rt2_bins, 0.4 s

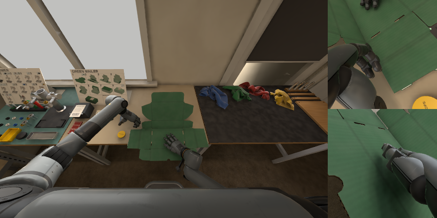R 366 -69 777, 13 7 -99, 84 53 15, 28, tips 58 103 73, 33 143 97, 6 153 102, -22 144 97. L 507 244 867, -10 31 -95, -2 95 31, 83, tips 18 17 120, 27 -81 104, 6 -85 111, -16 -79 105. Base. Head 0 52. Camera 124 0 1547, 62 0 -79, 0 -100 0

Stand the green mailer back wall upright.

0 128 128 128 128 128 128 220 128 128 128 128 128 128 128 128 128 128 128 128 109 128 133 128 113 126 34 128 128 128 128 128 128 128 128 128 128 128 128 128 128 128 128 128
